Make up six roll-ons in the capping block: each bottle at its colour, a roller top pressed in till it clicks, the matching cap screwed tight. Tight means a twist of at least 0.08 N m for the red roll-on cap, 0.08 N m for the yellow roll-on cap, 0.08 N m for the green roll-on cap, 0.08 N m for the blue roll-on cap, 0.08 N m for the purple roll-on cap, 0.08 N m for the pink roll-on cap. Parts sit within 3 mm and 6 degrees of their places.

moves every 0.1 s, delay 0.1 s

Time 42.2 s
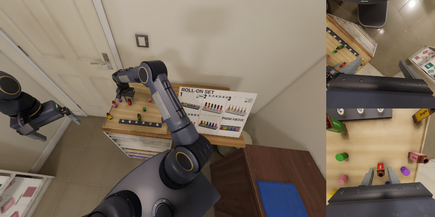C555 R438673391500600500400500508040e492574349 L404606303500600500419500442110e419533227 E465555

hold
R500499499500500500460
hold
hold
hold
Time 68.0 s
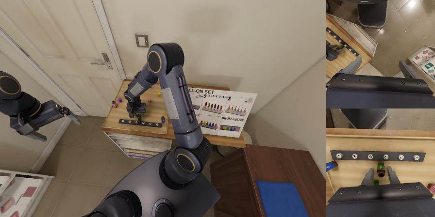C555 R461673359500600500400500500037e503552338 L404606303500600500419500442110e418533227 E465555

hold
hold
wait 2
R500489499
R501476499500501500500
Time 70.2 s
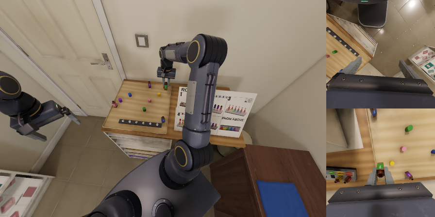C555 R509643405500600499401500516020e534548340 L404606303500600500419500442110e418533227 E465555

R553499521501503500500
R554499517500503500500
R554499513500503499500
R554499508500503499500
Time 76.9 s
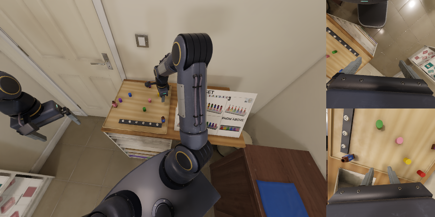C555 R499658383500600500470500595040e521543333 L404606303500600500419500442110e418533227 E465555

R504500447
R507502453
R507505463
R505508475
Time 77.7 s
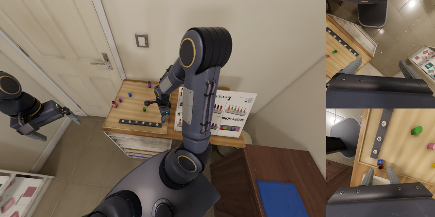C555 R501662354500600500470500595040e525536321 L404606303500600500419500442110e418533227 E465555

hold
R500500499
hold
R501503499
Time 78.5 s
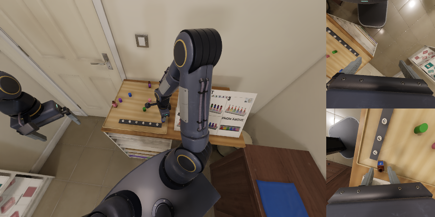C555 R501668354500600500471500596040e522538325 L404606303500600500419500442110e418533227 E465555

R500513499
R500507499
R500503499
R501501500
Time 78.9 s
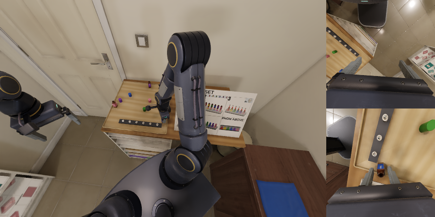C555 R501673354500600500471500596040e518541329 L404606303500600500419500442110e418533227 E465555

R501500500
hold
R500499499500500500460
hold
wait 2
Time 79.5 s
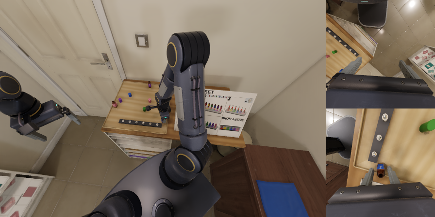C555 R501673354500600500471500596040e517542330 L404606303500600500419500442110e418533227 E465555

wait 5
R501500499
hold
R501501499
hold
hold
R501490500500498500500
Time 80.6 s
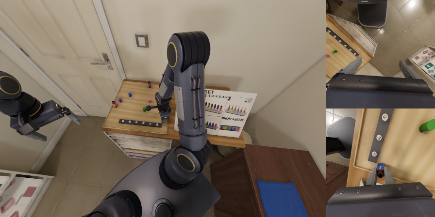C555 R501673354500600500471500596020e518542330 L404606303500600500419500442110e418533227 E465555

R501477500500496500500e517488485
R501463502500494500500e527483476
R500454505500493500500e531483472
R499449510500492500500e531487472
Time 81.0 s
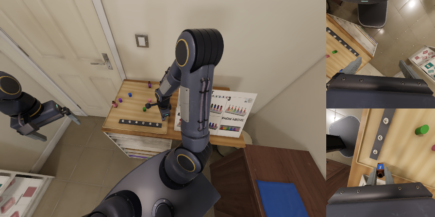C555 R501664355499600500466500594020e525537323 L404606303500600500419500442110e418533227 E465555

R498448517500491499500e526492478
R499452526500491499500
R500457535500491500500
R502467543500492500500
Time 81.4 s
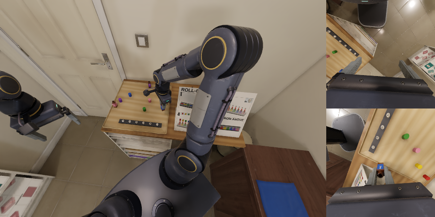C555 R501642363500600500454500589020e536533314 L404606303500600500419500442110e418533227 E465555

R505476547500492500500
R512485550500491500500
R520492550500491500500
R531497543501492500500
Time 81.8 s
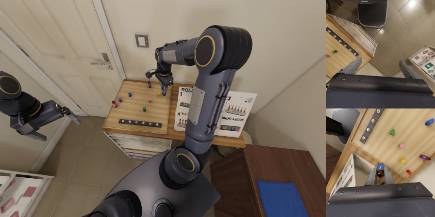C555 R503631383500600499443500582020e533535320 L404606303500600500419500442110e418533227 E465555

R541499534501492500500
R549500521501491500500
R553499511501491500500
R555498504501492500500
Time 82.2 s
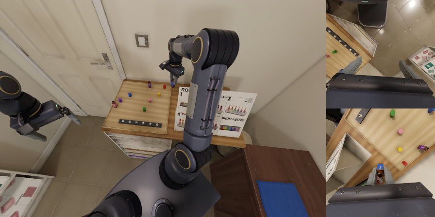C555 R517631397500600499434500575020e534540328 L404606303500600500419500442110e418533227 E465555

R555499498500492500500
R556499495500492500500
R556499493500492499500
R557499493500491499500
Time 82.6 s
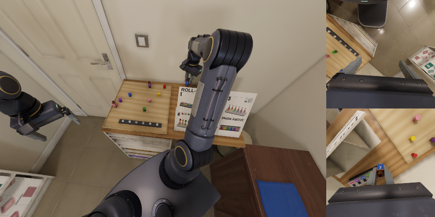C555 R544630399499600500424499565020e542540327 L404606303500600500419500442110e418533227 E465555

R556500494500491500500
R555503498500492500500
R555507503500492499500
R551514510500491499500
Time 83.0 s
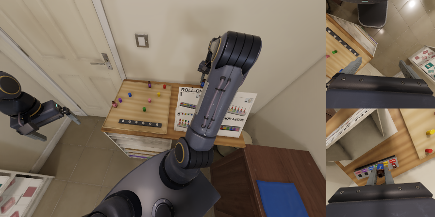C555 R566631397499600500417500556020e548542328 L404606303500600500419500442110e418533227 E465555

R545522516501491500500
R534532520501492500500
R524540522501492499500
R514544517501492499500
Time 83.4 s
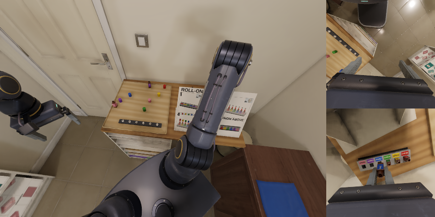C555 R588641404499600499410499543020e554553340 L404606303500600500419500442110e418533227 E465555

R506541510501493500500
R502533504501495500500
R500524501500496499500
R499516499
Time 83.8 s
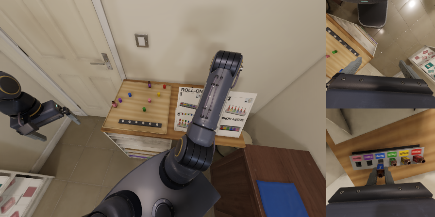C555 R593659409500600500406500534020e558565348 L404606303500600500419500442110e418533227 E465555

R499510499
R499504499
hold
hold
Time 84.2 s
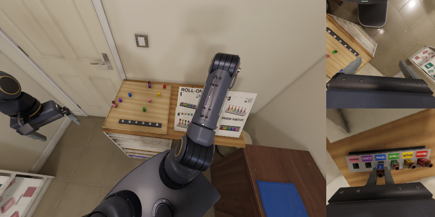C555 R593664409500600499405500532020e558568350 L404606303500600500419500442110e418533227 E465555

R500499498
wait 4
R499498499
hold
hold
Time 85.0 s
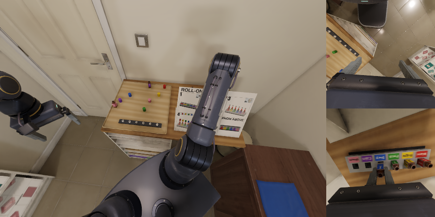C555 R593664409500600499405500532020e558568350 L404606303500600500419500442110e418533227 E465555

hold
R500500498
R499503497
R499506498
R500509498
R500512499
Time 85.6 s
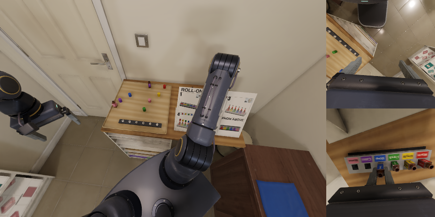C555 R592666409500600499405500532020e558568351 L404606303500600500419500442110e418533227 E465555

R500513498501500501500
R500509498
R500504498
R499501499
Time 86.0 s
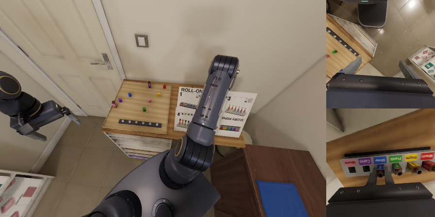C555 R593671409499600500405499532020e559571352 L404606303500600500419500442110e418533227 E465555

hold
hold
R499499499500500500511
hold
hold
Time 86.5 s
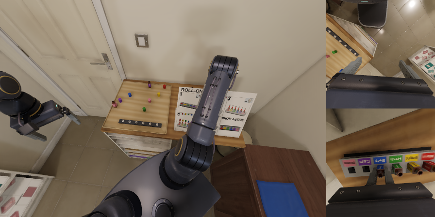C555 R592672409500600500405500532020e559571352 L404606303500600500419500442110e418533227 E465555

hold
hold
R501499498
R500493498
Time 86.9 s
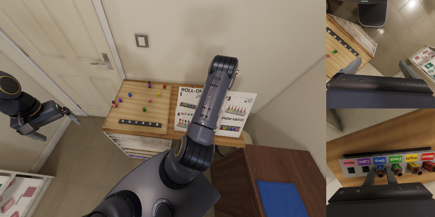C555 R592672409500600500405500532031e559571352 L404606303500600500419500442110e418533227 E465555

R500483499
R495473500500499500509
R487465502501498500500
R474471505501497499500
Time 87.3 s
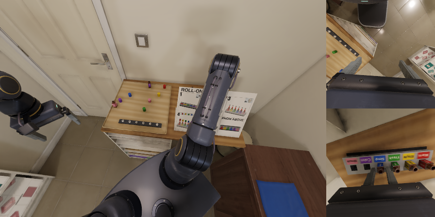C555 R592665409500600500405500531031e558567350 L404606303500600500419500442110e418533227 E465555

R460485509501495499500
R449495512502493500500
R446499512502493500500
R447499512502494499500
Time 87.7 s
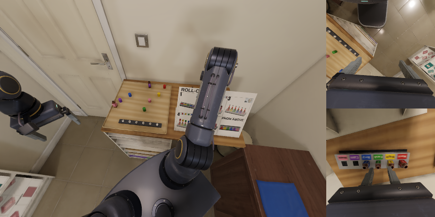C555 R579658413500600502403500526040e551561348 L404606303500600500419500442110e418533227 E465555

R447499512502494500500
R447499512502493500500
R447499511501493500500
R446499512502494500500
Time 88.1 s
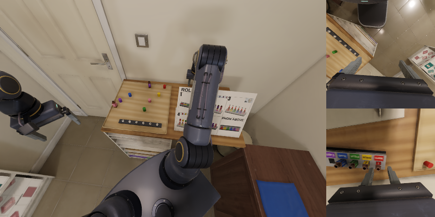C555 R556658418500600505401500516040e541559349 L404606303500600500419500442110e418533227 E465555

R447499512502494500500
R446499512502493500500
R446498513502493500500
R448498512502494500500
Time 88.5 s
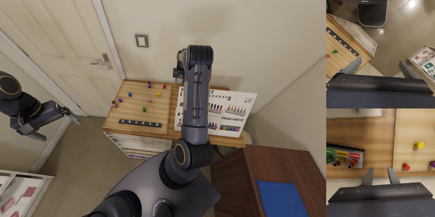C555 R529658425500600507400500505040e531561352 L404606303500600500419500442110e418533227 E465555

R447499512502493500500
R447499512502493500500
R447499512502494501500
R447499512503494501500
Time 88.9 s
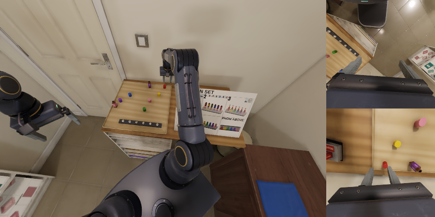C555 R509658430500600510400500496040e520566354 L404606303500600500419500442110e418533227 E465555

R447500512503493500500
R450500511502493500500
R457501510502495501500
R467504507502496501500
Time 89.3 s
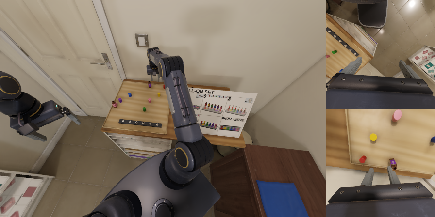C555 R486658435499599513401500486040e508576357 L404606303500600500419500442110e418533227 E465555

R477508504501496500500
R488508502
R496507501
R500504500
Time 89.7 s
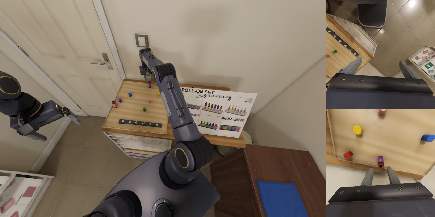C555 R472661439498599514402500480040e502585359 L404606303500600500419500442110e419533226 E465555

hold
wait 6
R501499499
hold
hold
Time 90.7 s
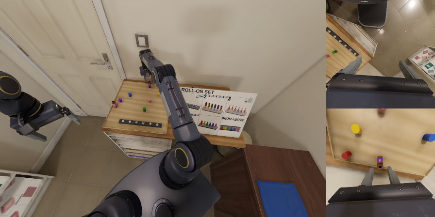C555 R472662439497599514402500480040e502586359 L404606303500600500419500442110e418533227 E465555

hold
R501506499500501500500
R502513499500503500500
R502519499
R501521499
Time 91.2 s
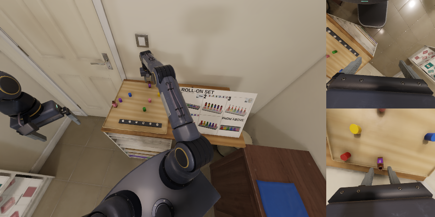C555 R472665439498599514402500482040e502587360 L404606303500600500419500442110e418533227 E465555

R500517499
R500510499
R500505499
hold
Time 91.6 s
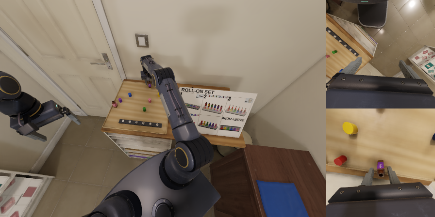C555 R473673439498599514402500482040e502591361 L404606303500600500419500442110e418533226 E465555

hold
R501499498501500500460
hold
hold
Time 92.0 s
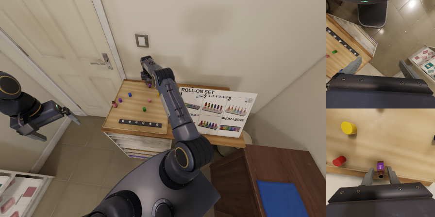C555 R473673439498599514402500482040e502591361 L404606303500600500419500442110e418533227 E465555

R500499499
hold
hold
hold
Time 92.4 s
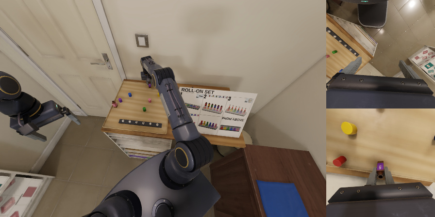C555 R473673439498599515402500482020e502591361 L404606303500600500419500442110e418533227 E465555

hold
R501489499500501501500
R501477499500502501500
R503463498500503500500
R507455497500504499500
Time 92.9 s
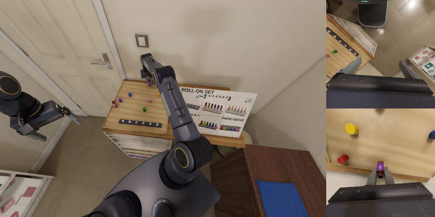C555 R473667439497599515401499485020e502588360 L404606303500600500419500442110e418533226 E465555

R515452495500504500500
R523452493500504500500
R534463491499505500500
R545476489499505500500
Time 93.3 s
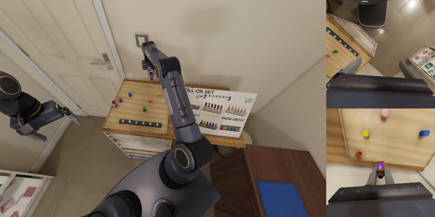C555 R480647437498599515400500491020e506575356 L404606303500600500419500442110e418533227 E465555

R552489488500505500500
R553495488500504500500
R553499489500504500500
R554499489500505500500
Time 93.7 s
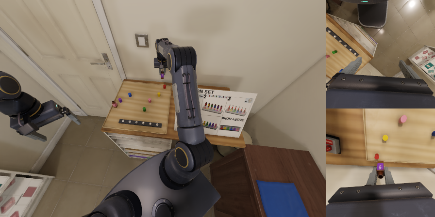C555 R502643433499599515400500498020e518562351 L404606303500600500419500442110e418533227 E465555

R554499489500505500500
R553499489500504500500
R553499489500504499500
R553499489500505499500
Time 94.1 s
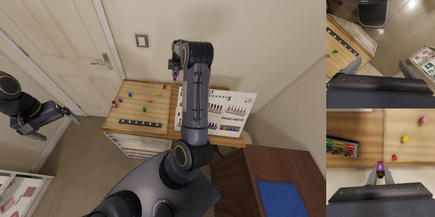C555 R526643429500599515400499504020e530556347 L404606303500600500419500442110e418533227 E465555

R554499489500505500500
R554498488500505500500
R552498487500504500500
R553499487500504500500
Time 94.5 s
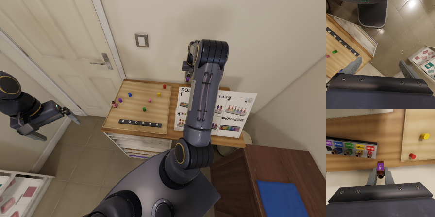C555 R549643424501599515401500512020e539553344 L404606303500600500419500442110e418533227 E465555

R554499486500505500500
R552499484500505499500
R552498483500505499500
R552499482500504500500
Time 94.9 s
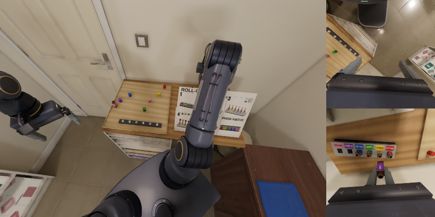C555 R570643419502599515402500518020e548553341 L404606303500600500419500442110e418533227 E465555

R552499480500504500500
R549500480500505500500
R545508480500505500500
R539519481500504499500
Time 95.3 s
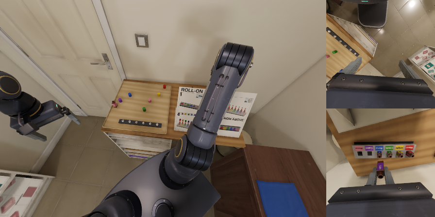C555 R592643411503599514403500525020e556554339 L404606303500600500419500442110e418533227 E465555

R525529487500504499500
R511536493500504500500
R503532497500503500500
R501523498
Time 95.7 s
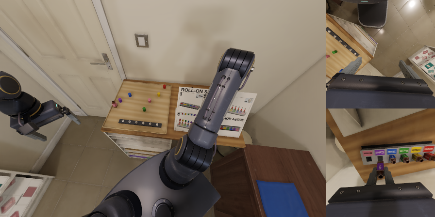C555 R604658406504599514405500531020e562559342 L403606303500600500419500442110e418533227 E465555

R500514498
R500509498
R499504499
R499501499
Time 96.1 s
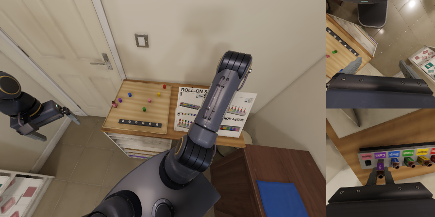C555 R604664406505599514405500532020e563563344 L404606303500600500419500442110e418533227 E465555

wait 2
R500499499
hold
R500501499
R500504498
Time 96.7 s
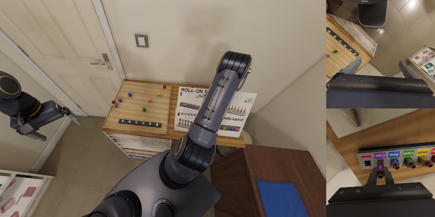C555 R604664406505599514405500532020e563563345 L404606303500600500419500442110e418533227 E465555

R500507498
R500509499
R500512499
R500513498
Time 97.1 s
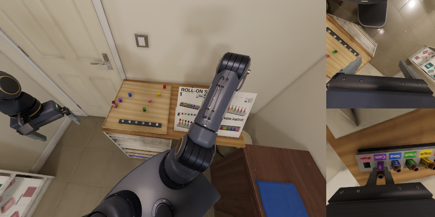C555 R604668406504599514405500532020e563565346 L404606303500600500419500442110e418533227 E465555

R500509498
R500504498
hold
hold
R500500499500500500511
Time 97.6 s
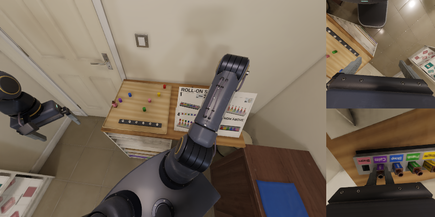C555 R604672406504599514405500532020e564567347 L404606303500600500419500442110e418533227 E465555

hold
hold
hold
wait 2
R500492499
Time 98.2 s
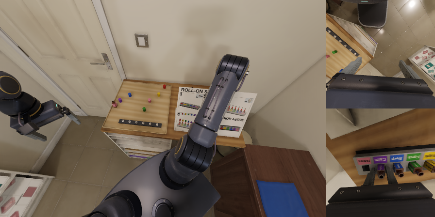C555 R604672406504599514405500532031e564567347 L404606303500600500419500442110e418533227 E465555

R500482499
R495473500500500500509
R487466504
R474470509
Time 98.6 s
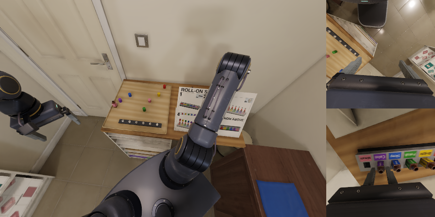C555 R604666406504599514405500532031e563564345 L403606303500600500419500442110e418533227 E465555

R459484514499499500500
R450496515
R448500514499499501500
R447499510499499501500
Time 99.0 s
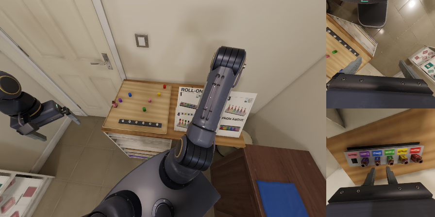C555 R588658412504599513405500531031e554559345 L404606303500600500419500442110e418533227 E465555

R445499508499499500500
R445499505499499500500
R444499503499499501500
R446498501499499501500
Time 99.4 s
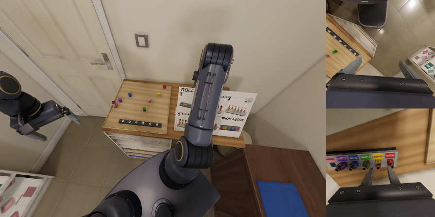C555 R567658416504599512404500530040e544557346 L404606303500600500419500442110e418533227 E465555

R446498499499498500500
R445499496
R445500493499499501500
R445499491498499501500
